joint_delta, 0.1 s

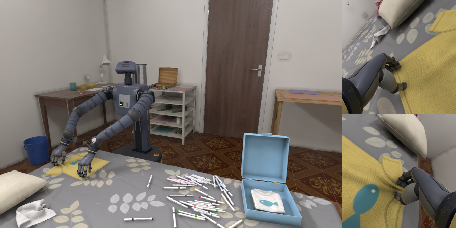R joints 62 25 -82 65 36 -50 58, 684 -149 14, 2 -1 -100, 100 -1 2, 21, tips 16 33 122, 21 69 124, 4 70 124, -12 67 122, -28 69 109. L joints 79 19 -116 64 51 -40 75, 684 119 17, 0 0 -100, -100 1 0, 47, tips 15 -16 124, 21 -78 126, 4 -78 125, -13 -79 122, -28 -81 110. Torso joints 373. Base. Camera 1508 1233 791, -84 -46 -28, -48 88 0

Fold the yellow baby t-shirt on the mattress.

R497498498495503502497504t499494502i500499500m500499501r500498500l500498500 L498498500497500501499501t500501500i500500500m500500500r500502500l500502500 B500500500
